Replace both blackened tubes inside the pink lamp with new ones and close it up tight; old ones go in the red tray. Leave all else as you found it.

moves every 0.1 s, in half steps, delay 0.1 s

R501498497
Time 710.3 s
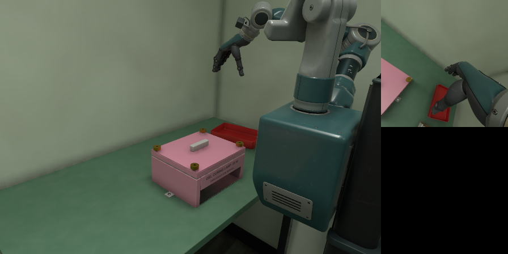C521 R536540506500600500424500565096t515488623i521606624m504606625r487607622l472604602e635511477

R501496497
R499488496e501494502
R499478496e504482502
R499468496e504472502
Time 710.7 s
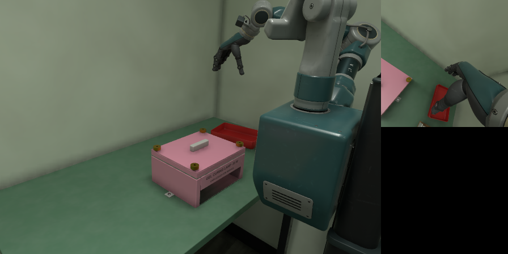C521 R536538506500600500424500565096t515488623i521606624m504606625r487607622l472604602e634508476

R501460497e504466502
R501452497e503460501
R501444497e500456500
R499450496e500458500
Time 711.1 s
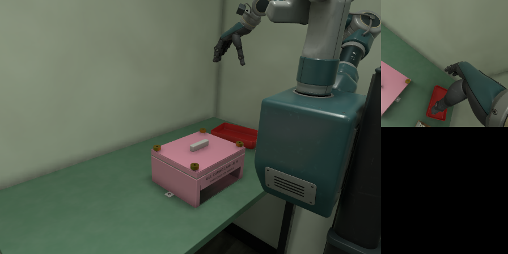C521 R536529506500600500424500565096t515488623i521606624m504606625r487607622l472604602e634502476

R499456496e501462502
R501458497e504464502
R501458497e504462502
R501456497e504462502
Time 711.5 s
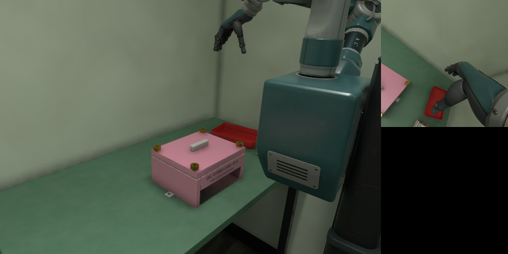C521 R536518506500600500424500565096t515488623i521606624m504606625r487607622l472604602e634490476

R499456496e501462502
R499458496e501464502
R501460497e504466502
R501458497e504464502
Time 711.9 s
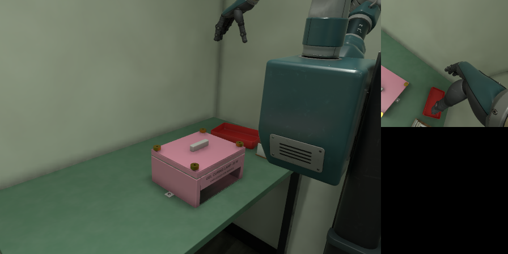C521 R536509506500600500424500565096t515488623i521606624m504606625r487607622l472604602e634481476

R501458497e503462501
R499460496e503464501
R499460496e502466503
R499460496e502466503
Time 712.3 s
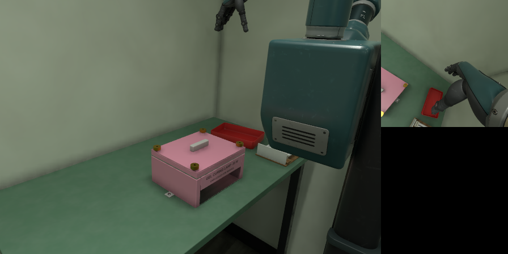C521 R536500506500600500424500565096t515488623i521606624m504606625r487607622l472604602e634472476

R501458497e504464502
R501458497e504462502
R499456496e504460502
R499456496e504460502
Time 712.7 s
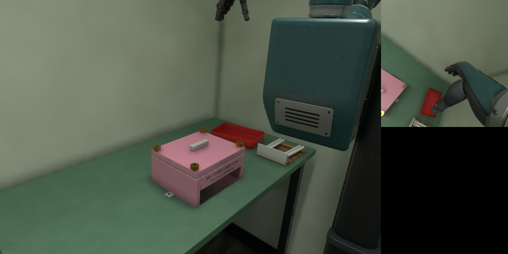C521 R536491506500600500424500565096t515488623i521606624m504606625r487607622l472604602e634463476

R499458496e504462502
R501468497e505468504
R501478497e505480504
hold
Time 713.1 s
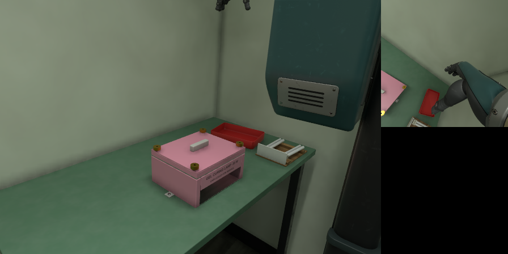C521 R536484506500600500424500565096t515488623i521606624m504606625r487607622l472604602e635455476

hold
hold
hold
R503498498
R509504503
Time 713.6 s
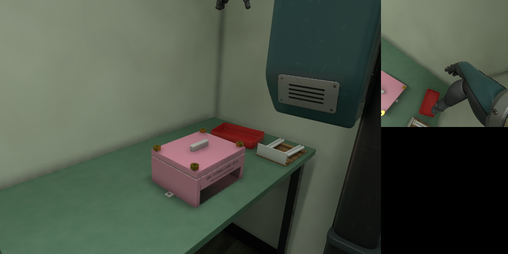C521 R536484506500600500424500565096t515488623i521606624m504606625r487607622l472604602e635455477

R515510512498502501500e516514502
R520514515e519516499
R525518519498502501500e522522500
R527524523498502501500e524528500
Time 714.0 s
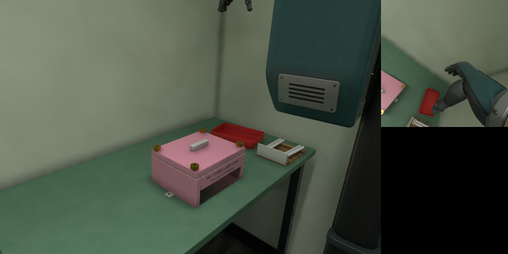C521 R539486509500600499425500566096t515488623i521606624m504606625r487607622l472604602e637457477

R530530526497502502500e526532502
R531536525e527536501
R533544524496500501500e528542503
R533550524494498502500e527546504
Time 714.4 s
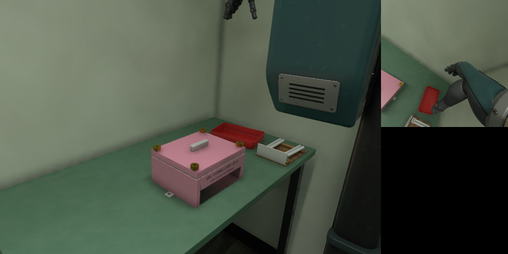C521 R546495515498600497426501567096t515488623i521606624m504606625r487607622l472604602e644465477

R527556523494496502500e526550507
R522564519494496502500e523554509
R516570513492494503500e519560511
R508574509493490504500e515560512
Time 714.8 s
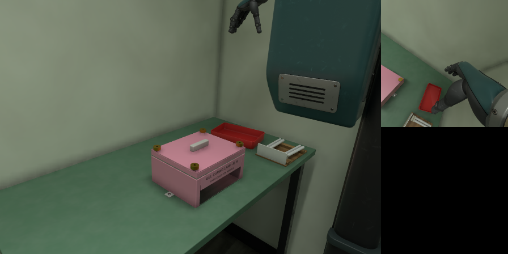C521 R552508521496600491424503565096t515488623i521606624m504606625r487607622l472604602e648476478

R501578504493486504500e509558513
R490578499493484504500e502560518
R477578494496484505500e495558521
R467578486497482507500e490556521
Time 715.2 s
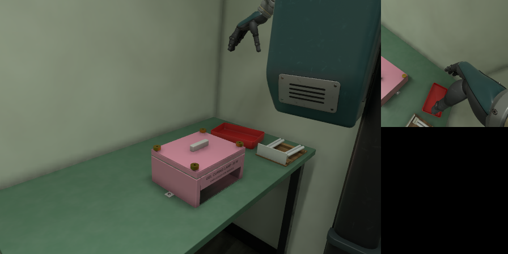C521 R552523522494599486418504557096t515488623i521606624m504606625r487607622l472604602e649486481

R461578481499478506500e482550524
R453572474499476506500e479544526
R449570467501474504500e473542528
R445566462502472503500e469540526
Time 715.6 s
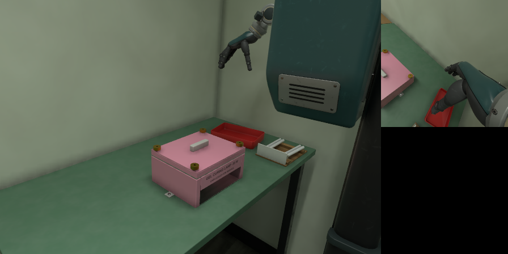C521 R542542518492598482409500541096t515488623i521606624m504606625r487607622l472604602e644500488

R446562459504472502500e467536527
R447554456505472504500e463530527
R448550455507472503500
R453544455508472502500e461520524
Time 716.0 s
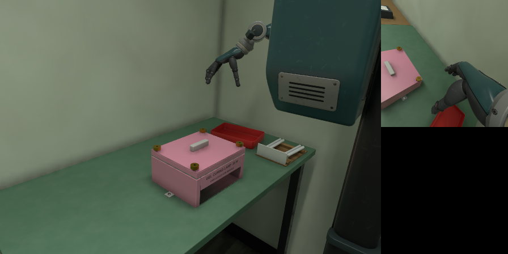C521 R530555510494599484402497521096t515488623i521606624m504606625r487607622l472604602e635508494

R458542456507472500500e461498524
R462534461510474501500e462486523
R467532462509476499500e467488520
R474530465509478499500e465496516
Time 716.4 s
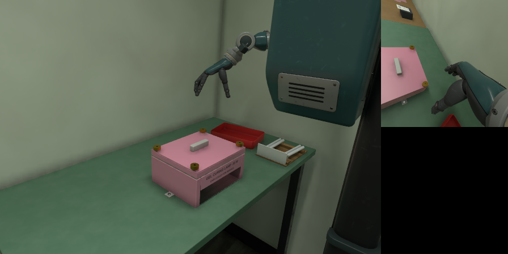C521 R521564501497599489400497500096t515488623i521606624m504606625r487607622l472604602e626507499

R479526468509480499500e468494514
R484522472509482499500e472490512
R487518477509484499500e475492510
R490516482508486497500e481494508
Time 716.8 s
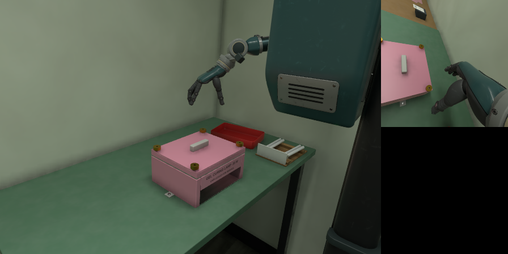C521 R517569496499600496401498485096t515488623i521606624m504606625r487607622l472604602e620505502

R493510486506490498500e487492506
R495506489504492499500
R497504492
hold
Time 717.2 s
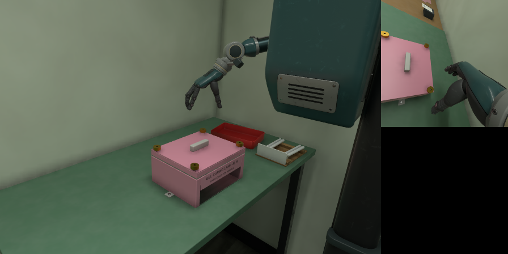C521 R515572494500600499402500478096t515488623i521606624m504606625r487607622l472604602e617504503

R499500496
hold
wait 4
R501498494
hold
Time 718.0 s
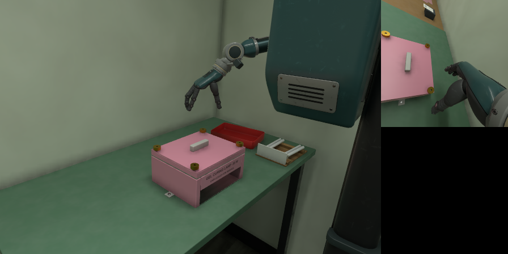C521 R515572494500600499403500478096t515488623i521606624m504606625r487607622l472604602e617505503

R501498494
hold
hold
R501504497t500502501i500498501m500497500r500497500l500498501
R501510497t500508501i500492501m500492500r500492500l500494503
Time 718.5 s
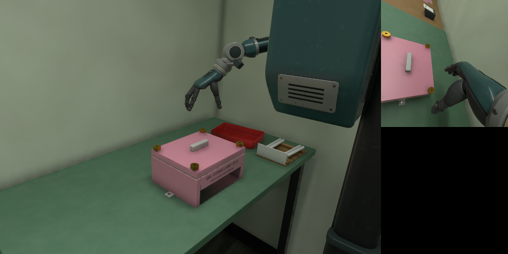C521 R515572493500600500403500478096t515488623i521605624m504606625r487606622l472604603e617505503

R499514496t500511501i500489501m500488500r500488500l500492504
R499514496t500512500i500487500m500488500r500488500
R499514498503500501500t500512500i500489500m500488500r500488500l501495502
R499512498t500512500i500489500m500488500r500488500l501493503
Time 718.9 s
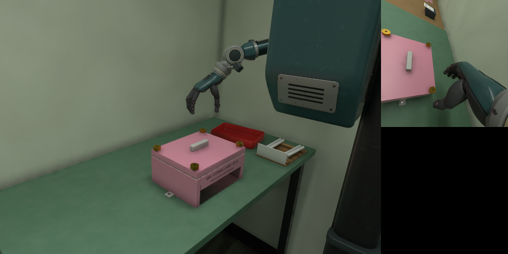C521 R515576494500600500403500478072t515503624i521590625m504591625r488591622l472596607e616506503

R501512497t500514500i500488500m500488500r500488500l500488503
R501514497t500512500i500489500m500488500r500489500l500485502
R499514496t501514499i500494500m500497500r500495500l500491500
R499512496t500499500i500499500m500499500l500501499
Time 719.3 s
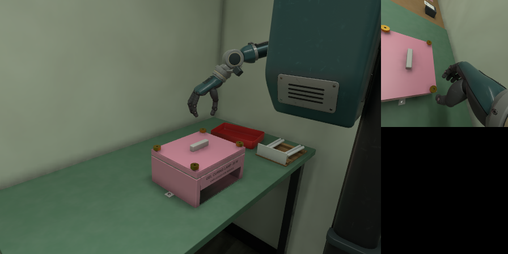C521 R515578494500600500403500478046t515516624i521577626m504578625r488578622l472581610e616506503

R501512497t499500500i500499500m500498500r500498500l500499500
R501512497t501516497i500488498m500492499l500497500
R499512496t500501500i500498500m500498500l500497500
R499512496l500498500
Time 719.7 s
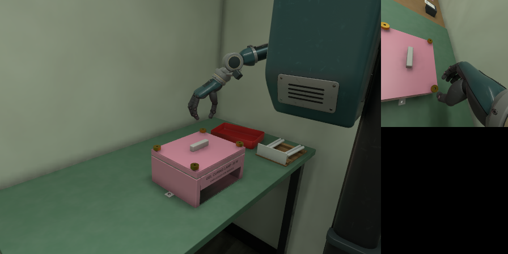C521 R515581494500600500403500478029t516527623i521570625m504573625r488576622l472579609e615507503

R501510497
R501510497
R501512497
R501512497
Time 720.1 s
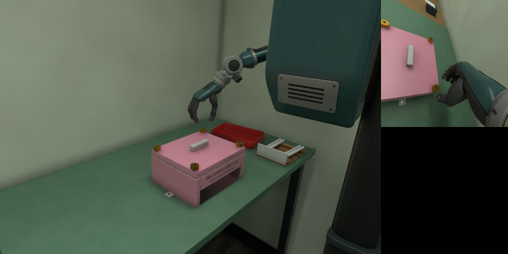C521 R515584494500600500403500478041t515519624i521575626m504576625r488576622l472578609e614508503

hold
hold
hold
hold
R499520496t500502500i500497500m500497500r500497500l500497500
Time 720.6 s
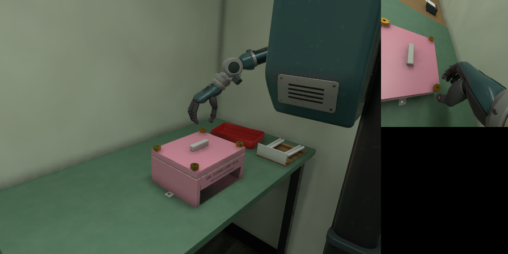C521 R515585494500600500403500478041t515519624i521575626m504576625r488576622l472578609e614509503

R498540497t500504500i500495500m500495500r500495500l500495500e488508503
R498542497498500501500t500504500i500495500m500495500r500495500l500495500e488506503
R501532497t500504500i500494500m500495500r500495500l500495500
R502518496t500503500i500494500m500495500r500495500l500495500
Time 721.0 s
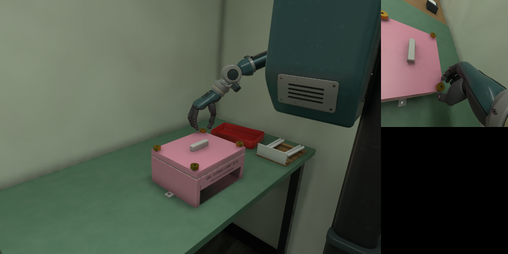C521 R515593494500600500403500478032t515523624i521569626m504570625r488570622l472572609e612510504

Rt500503500i500494500m500495500r500495500l500495500
Rt500504500i500494500m500495500r500495500l500495500
Rt500504500i500497500m500495500r500495500l500495500
Rt500504500i500500499m500495500r500495500l500495500
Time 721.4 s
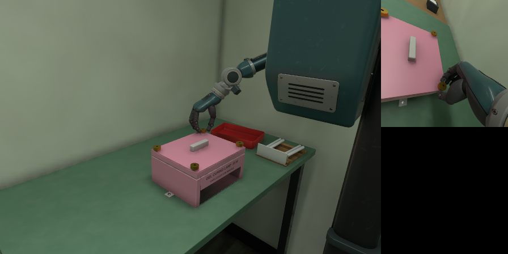C521 R515594494500600500403499478022t515527624i521564626m504564625r488564622l472566609e611511504

Rt500504500m500495500r500495500l500495500
Rt500499500m500495500r500495500l500495500
Rt500505499i500496499m500499499
Rt501515496i500491498m500497498
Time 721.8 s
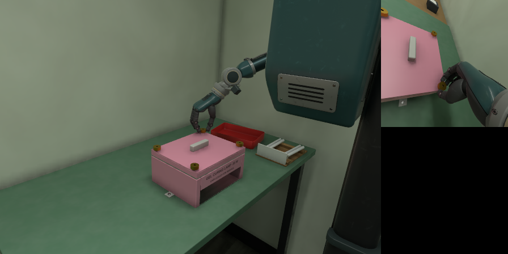C521 R515594494500600500403499478020t515528624i521564625m504561626r488558622l472560609e611511504

R502500496502496499500t501519494i499490497m500496497
R501500497502476499500i499491498m500495498
R499500496500454500500i499489497m501494497r500499500l501499500e488520501
R499500496500444500500t501515495m501494498e487534499
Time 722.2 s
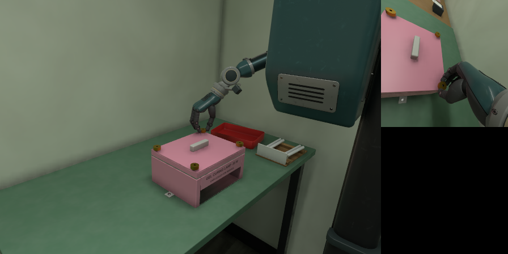C521 R515594494500600500408500461017t515531624i521564625m504561625r488557622l472559609e610512504

R499500496500432500500t501518494i500487496
R499500496500412500500t501516495i500489497
R499500496501400502500t501518494i500488496m500494497
R499500496501398502500t502520493i499487496m500493497
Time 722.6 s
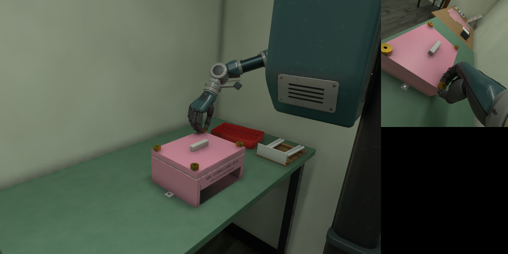C521 R515594494500600500439500421017t515530624i521563625m504561625r488556622l473558609e604517505

R499498496500420500500t502523492i499486496
R499498496502460499500t502524491
hold
Ri499486495
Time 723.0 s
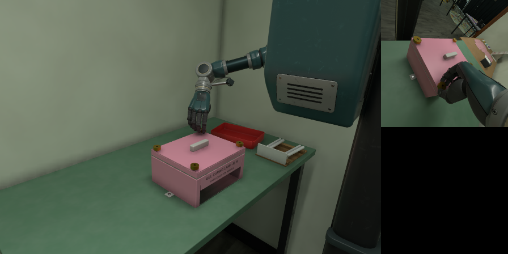C521 R515594494500600500481500402016t516530624i521563626m504560625r488556622l473558609e591521505

hold
Rt501512497i500493498m500497499
R498500497t501500500i501500500m500499500
R507498503504508499500t500499500i500501500m500501500r500501500l500501500
R520496515508522497500t500499500i500502500m500502500r500502500l500502500
